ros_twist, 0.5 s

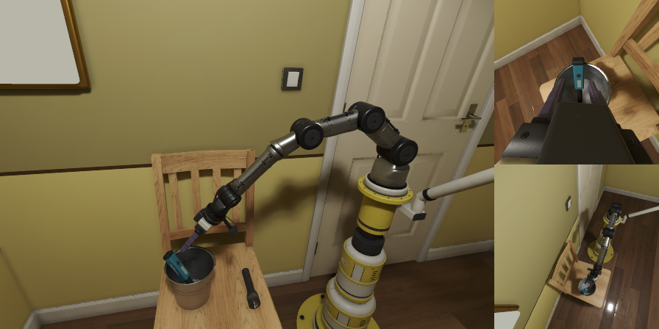R 686 -20 704, 56 -13 -82, -49 -85 -19, 47. Camera 648 648 1320, -20 -88 -44, -98 21 3

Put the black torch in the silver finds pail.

twist: {linear: {x: -0.110, y: -0.015, z: 0.032}, angular: {x: 0.39, y: 0.17, z: -0.22}}
gripper: {position: 0.047}
